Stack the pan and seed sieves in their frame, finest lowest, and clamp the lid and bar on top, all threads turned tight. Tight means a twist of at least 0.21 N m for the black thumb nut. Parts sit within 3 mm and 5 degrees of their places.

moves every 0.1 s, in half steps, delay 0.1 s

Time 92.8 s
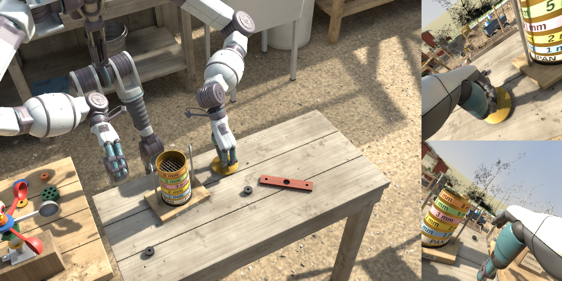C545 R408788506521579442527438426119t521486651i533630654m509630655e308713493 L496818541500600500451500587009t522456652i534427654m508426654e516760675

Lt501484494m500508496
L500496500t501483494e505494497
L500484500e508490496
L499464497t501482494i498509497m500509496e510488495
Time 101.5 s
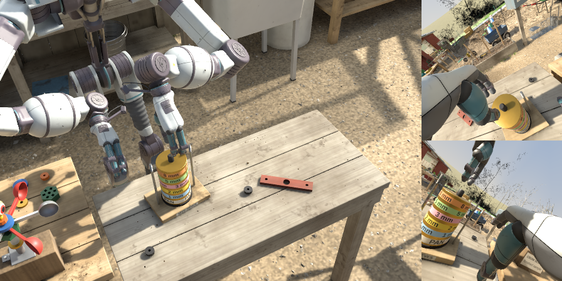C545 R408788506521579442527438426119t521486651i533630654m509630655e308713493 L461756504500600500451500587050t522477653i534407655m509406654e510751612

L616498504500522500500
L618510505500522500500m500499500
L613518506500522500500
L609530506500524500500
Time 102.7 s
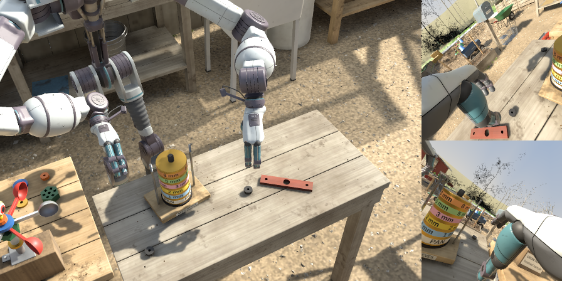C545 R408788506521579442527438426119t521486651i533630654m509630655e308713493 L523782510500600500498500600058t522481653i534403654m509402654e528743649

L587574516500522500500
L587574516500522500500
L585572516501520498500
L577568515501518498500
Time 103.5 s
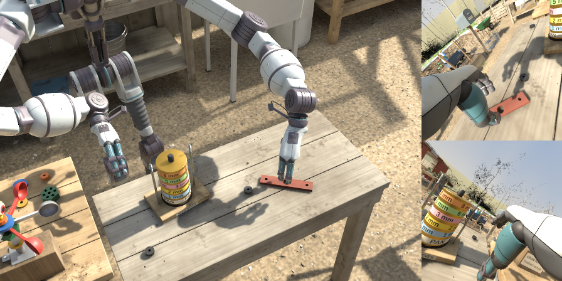C545 R408788506521579442527438426119t521486651i533630654m509630655e308713493 L552806515499600500523500597058t522481653i534403654m509402654e527745646

hold
hold
L500500500
hold
hold
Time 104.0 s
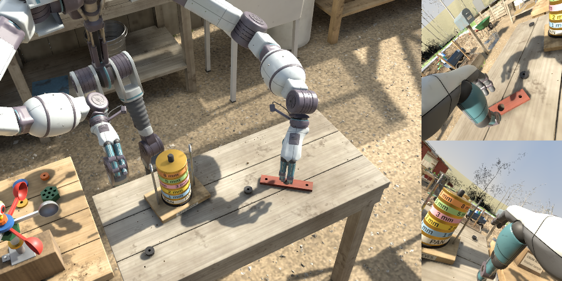C545 R408788506521579442527438426119t521486651i533630654m509630655e308713493 L552807515500600500523500597058t522481653i534403654m509402654e527745646

hold
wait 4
L500512500
L497526501t500498500i500501500m500501500
L495546503500502500500t500496500i500504500m500504500
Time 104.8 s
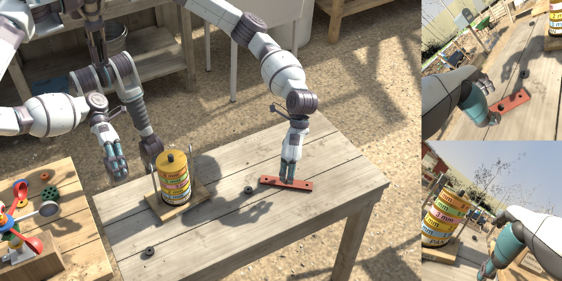C545 R408788506521579442527438426119t521486651i533630654m509630655e308713493 L552809515500600500523500597057t522481653i534403654m509403654e526746646

L497554501t500491500i499504500
L500554500t499499500i500501500m500500501
L500546500t499500500i500500501m500500501
L497534501i500501500m500501500
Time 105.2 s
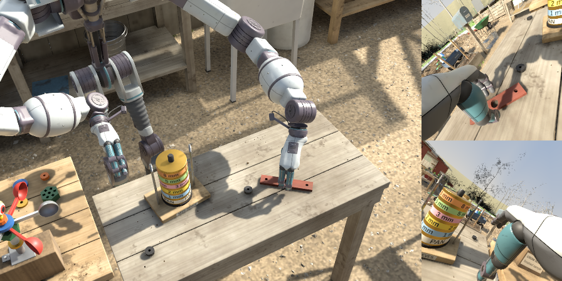C545 R408788506521579442527438426119t521486651i533630654m509630655e308713493 L552820515500600500524500597051t521477653i534406655m509405655e523750644

L499522502i500501500
hold
L501510503
hold
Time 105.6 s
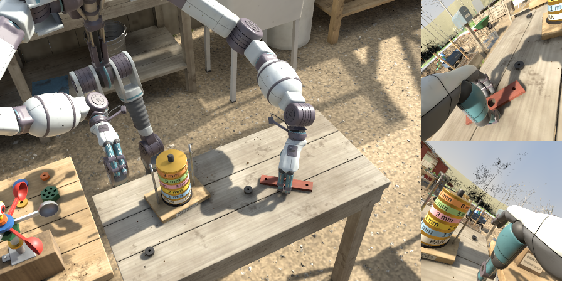C545 R408788506521579442527438426119t521486651i533630654m509630655e308713493 L551821515500600500524500597050t521477653i534406654m509406654e522750644

Li500501500
hold
Lt501501501
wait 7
Lt501502500i500502500
Li500502501
hold
hold
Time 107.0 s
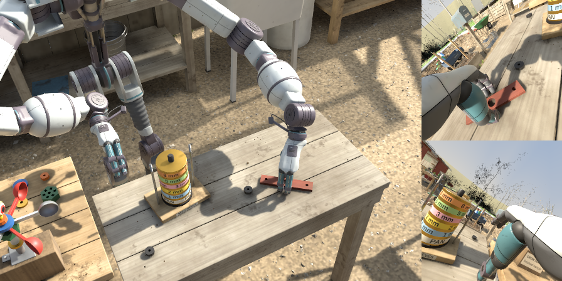C545 R408788506521579442527438426119t521486651i533630654m509630655e308713493 L551821515500600500524500597050t521477653i534407655m509406654e522750644

hold
L501512503t500501500i500501500
hold
Li500504499
L503508503500500500500t500496500i500507499m500504500
L503502503498500499500t500492500m500507500
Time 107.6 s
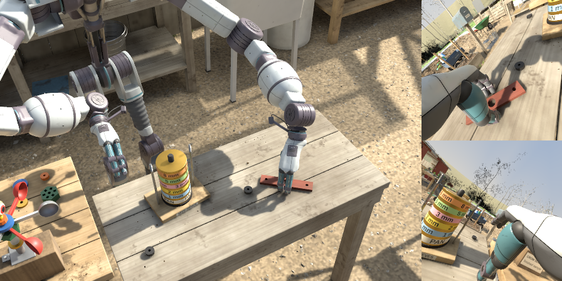C545 R408788506521579442527438426119t521486651i533630654m509630655e308713493 L551821515500600499524501597048t522478653i534411655m509407654e522751644

L504500501496500501500t500489500i500505500m500510500
L502502501t499495500i500504500m500505500
Lt500495500m500504500
L500504500t500492498i499503499m500503499
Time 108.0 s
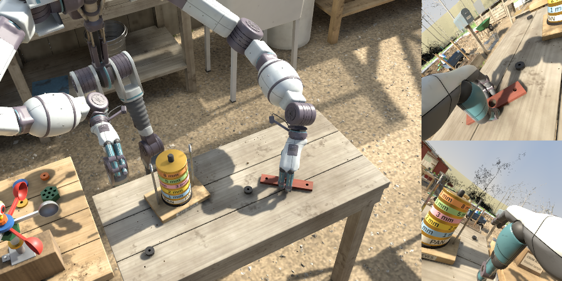C545 R408788506521579442527438426119t521486651i533630654m509630655e308713493 L552821515499600498524503597036t522471654i534416655m509415655e522751645

Lt502478494i499509497m500510496
Lt503465488i498515495m499515493
L502496501t503466489i498516496m499516494
L500484500t503465488i498517495m499517494
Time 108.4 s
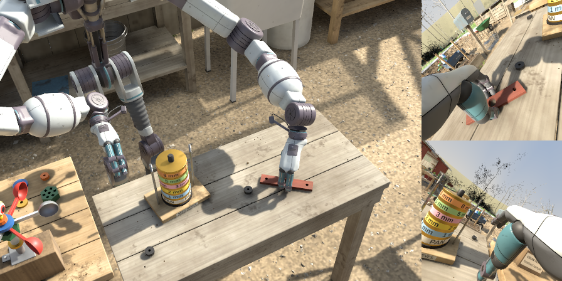C545 R408788506521579442527438426119t521486651i533630654m509630655e308713493 L552821515499600498524502597032t522468653i533416654m509416654e522751645

L494460498500498500500i498518495e515482513
L484438497500496500500t503468489i498516495m499516494
L463424493500490500500t502472491i498514496m499514495
L438422489500484500500t502476493i499512497m500512496
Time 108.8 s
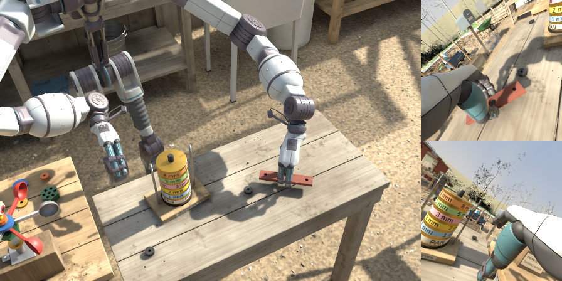C545 R408788506521579442527438426119t521486651i533630654m509630655e308713493 L549810514500600498520502598032t522468653i533416654m508416654e526747648

L421424484500482500500t501479494i499511497m500511496
L419424485499480502500t501481495i499510498m500510497
L417426485499480502500t501482496
L417426483499478502500t501483496i499509498m499509497
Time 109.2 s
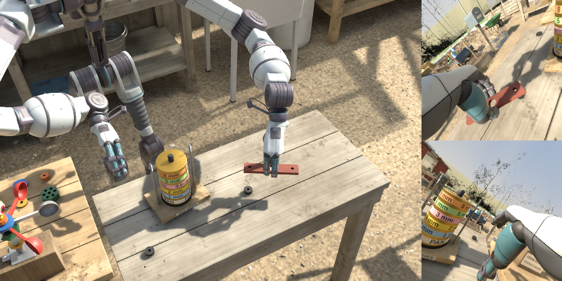C545 R408788506521579442527438426119t521486651i533630654m509630655e308713493 L532794512500600497506502600032t522469653i533416654m509416654e527745652

L417426483499478502500
L417424483499480502500
L417426485500480500500m500508497
L415426484500480500500t501481495m500509497e495498463
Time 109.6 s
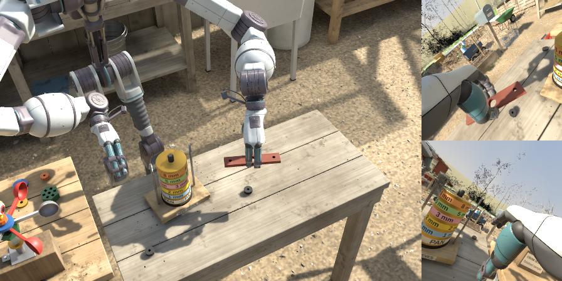C545 R408788506521579442527438426119t521486651i533630654m509630655e308713493 L515778509501600497490503599033t522469653i533416654m509416654e526746648

L412432486502478501500e493498454
L408436486502478501500
L404446487502478501500
L399448488500478500500t501479495i499510498m499510497
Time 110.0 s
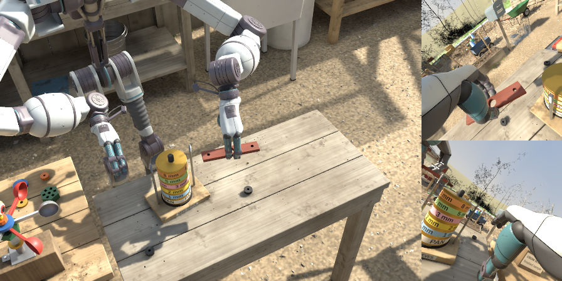C545 R408788506521579442527438426119t521486651i533630654m509630655e308713493 L497765506501600497474503597032t522469653i533416654m509416654e524747638

L395458488500478500500
L392468492500478500500
L390478491502478501500t502480495i499510497m500510496e455516421
L387486492502478501500t501482495i499509497e451516420
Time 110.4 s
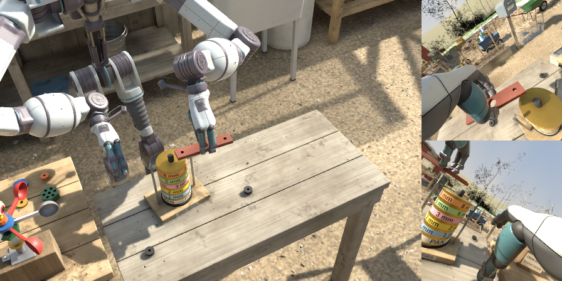C545 R408788506521579442527438426119t521486651i533630654m509630655e308713493 L475757505501600497459503591032t521469653i533416655m508416655e516750623

L393492494502480501500t501483496m500509497e448516425
L403500497502482501500i499508498
L425498498501486498500t502479495i499509498m500510497
L450500499501492498500t502478494i499510497m499511496
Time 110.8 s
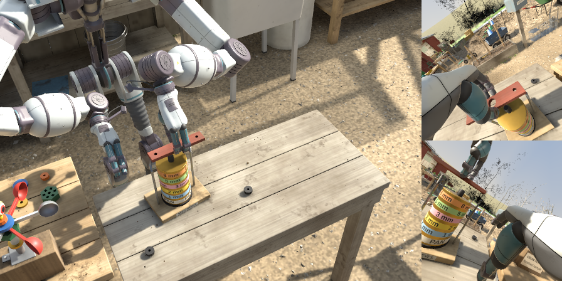C545 R408788506521579442527438426119t521486651i533630654m509630655e308713493 L455756504501600497447503585032t521469653i533416654m509416654e505754609

L475500499
hold
hold
Lt502477494i499511498m500511496
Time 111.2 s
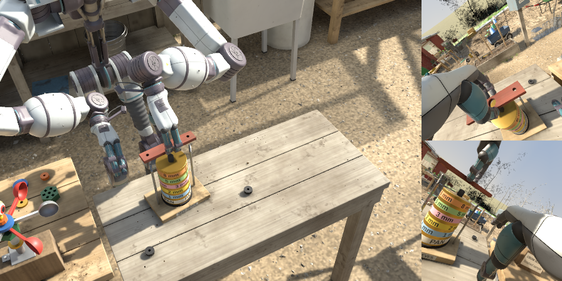C545 R408788506521579442527438426119t521486651i533630654m509630655e308713493 L452756504502600498446503584032t522469653i533416654m508416654e503754607

Lt502476494
hold
Lt502478494
L500500500500498500500t502480495i499510497m499510496
Lt501482496i499509498m500509497
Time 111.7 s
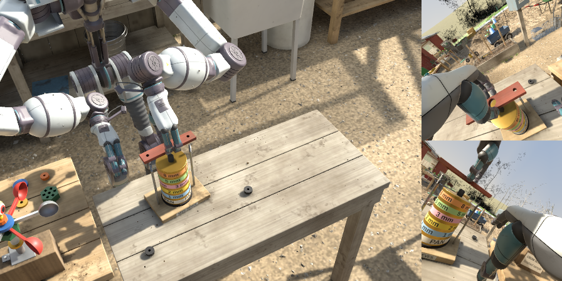C545 R408788506521579442527438426119t521486651i533630654m509630655e308713493 L452756504502600498446503584032t522469653i534416655m509416654e503754607

Lt501484496i499508498m500508497
hold
Lt501485496i499507498
hold
Lt501484496
Lt502481495i499509498m499509497
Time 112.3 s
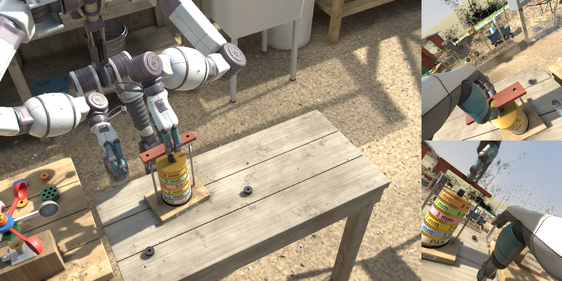C545 R408788506521579442527438426119t521486651i533630654m509630655e308713493 L452756504502600498445503584032t522469653i534417654m509416654e503754607

Lt502477494i499511497m499511496
hold
Lt502476494i499512497m499512496
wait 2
Lt502478494i499511497m500511496
Lt502479495i499510498
Lt502480496m500510497
Lt501481496i498509498
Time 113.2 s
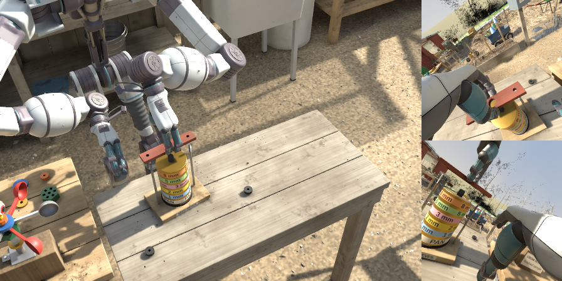C545 R408788506521579442527438426119t521486651i533630654m509630655e308713493 L452756504502600498445503584032t522469653i534417655m509416654e503754607

Lt501482496m499509497
Lt501485496i499507498m499508497
Lt501488497i500506498m500506498
Lt501489497
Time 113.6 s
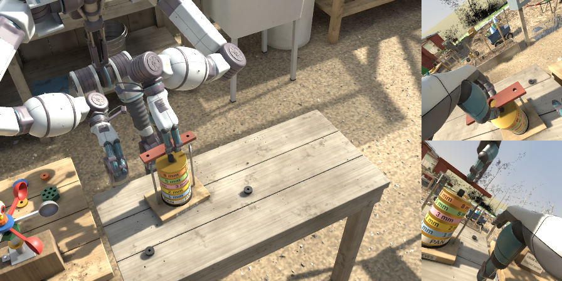C545 R408788506521579442527438426119t521486651i533630654m509630655e308713493 L452756504502600498445503584033t522470653i533417655m509416654e503754607

Lt501488498
Lt501483496i499508498m499508497
Lt502478495i498510498m499510497
hold
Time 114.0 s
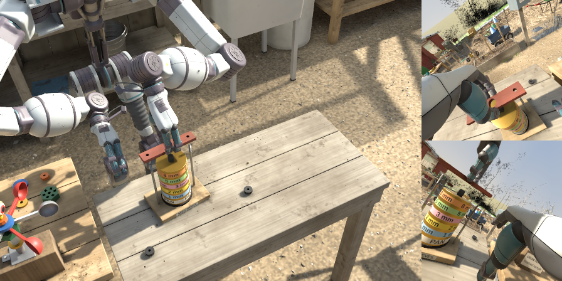C545 R408788506521579442527438426119t521486651i533630654m509630655e308713493 L452756504502600498445503584033t522470653i534417654m509417654e503754607

hold
Lt502480495
Lt501482496i499509498m500509497
Lt501484496i500508498m500508497
Lt501486497i500507498m500507497
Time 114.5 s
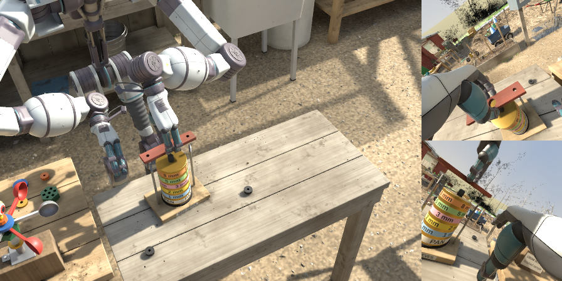C545 R408788506521579442527438426119t521486651i533630654m509630655e308713493 L452756504502600498445503584032t522469653i533417655m509416655e503754607

Lt501487497
Lt501488498i499506499m499506498
hold
Lt501485497m500507498
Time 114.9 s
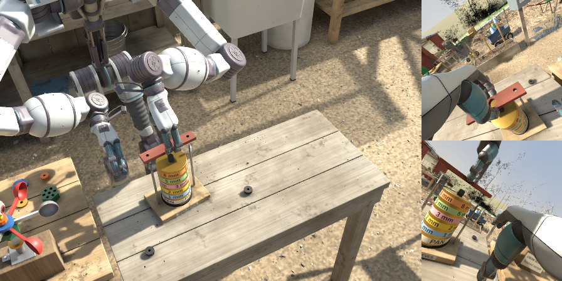C545 R408788506521579442527438426119t521486651i533630654m509630655e308713493 L452756504502600498445503584033t522470653i534417655m509416654e503754607

Lt501486497m500507498
Lt501487497m500506498
Lt501489497
Lt501490498i500505498m500505498
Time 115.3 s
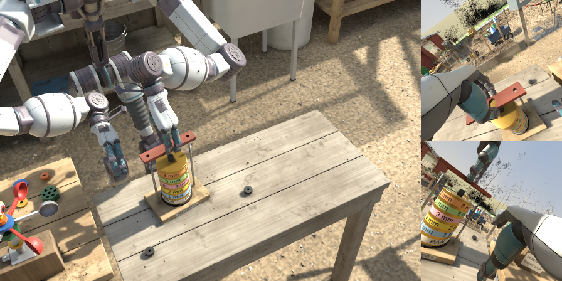C545 R408788506521579442527438426119t521486651i533630654m509630655e308713493 L452756504502600498445503584033t522470653i534417655m509416655e503754607

hold
Lt501486497i499506498m500507498
Lt501481496i499508498m499509497
Lt502478495i498510498m499510497
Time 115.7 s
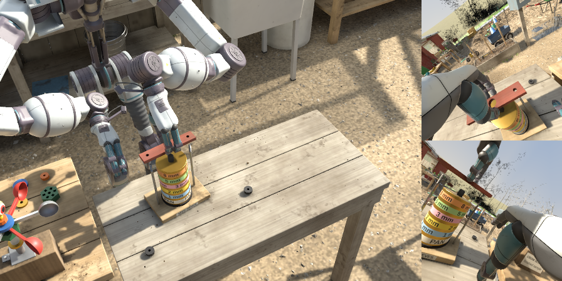C545 R408788506521579442527438426119t521486651i533630654m509630655e308713493 L452756504502600498445503584033t522470653i534417654m509416654e503754607

Lt502478494
Lt502479495
Lt501481496i499510498
Lt501484496i500509498m500509497
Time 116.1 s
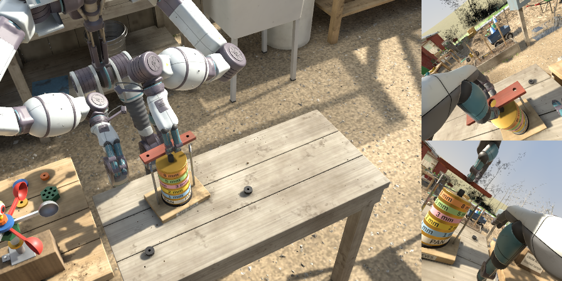C545 R408788506521579442527438426119t521486651i533630654m509630655e308713493 L452756504502600498445503584032t522469653i533416655m509416655e503754607

Lt501485497i500508498m500508497
Lt501488497i499506498m500506498
Lt500490498i499505499m499505498
Lt500491498i499504499
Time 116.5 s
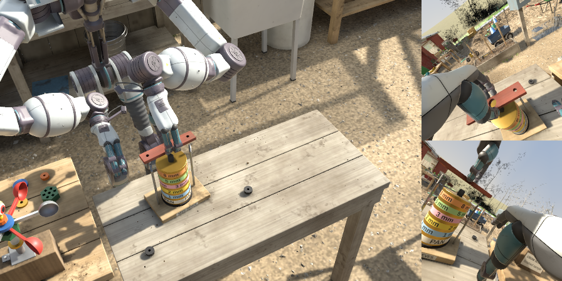C545 R408788506521579442527438426119t521486651i533630654m509630655e308713493 L452756504502600498445503584033t522470653i534417654m509417655e503754607

Lt501489498
Lt501488497i500506498
Lt501487497m500506498
Lt501486497
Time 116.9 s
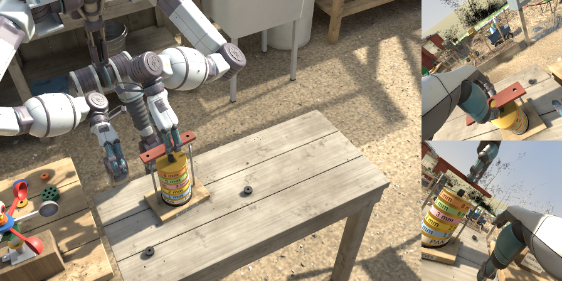C545 R408788506521579442527438426119t521486651i533630654m509630655e308713493 L452756504502600498445503584033t522470653i534417654m508416654e503754607

Lt501481496i499508498m500509497
Lt501479495i498510498m500510497
Lt501478495
L500504500t501480495
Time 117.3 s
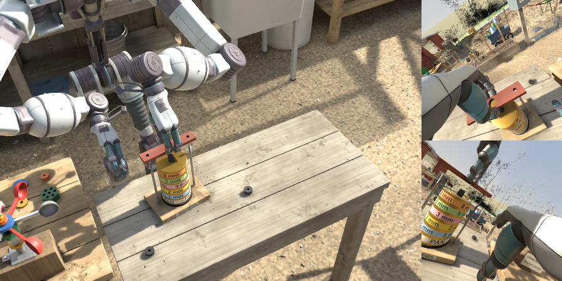C545 R408788506521579442527438426119t521486651i533630654m509630655e308713493 L452756504502600498445503584032t522469653i534417654m509417655e503754607

L500512500499500497500t501482496i499509498m499509497
L503520499497498495500t501485497i499508498m499508497
L503524499495498494500t501487497i500507498m499507497
L503524499497498495500t501488498i500506499m500506498
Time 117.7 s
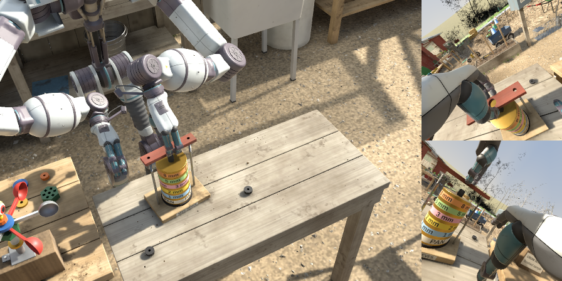C545 R408788506521579442527438426119t521486651i533630654m509630655e308713493 L453759504504600497445505583032t522470653i534417655m509417655e503755608

L500522500t501489498
L500518500499500497500i499505499
L500516500t501489498
L500512500t501490498i499504499m500504499
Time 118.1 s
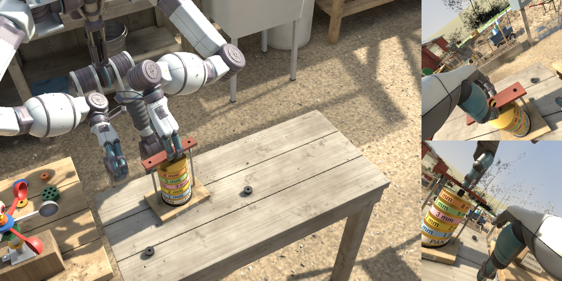C545 R408788506521579442527438426119t521486651i533630654m509630655e308713493 L453764504506600495444508583033t522470654i534417655m509417654e503757610

Lt501491498
hold
hold
Lt500490498
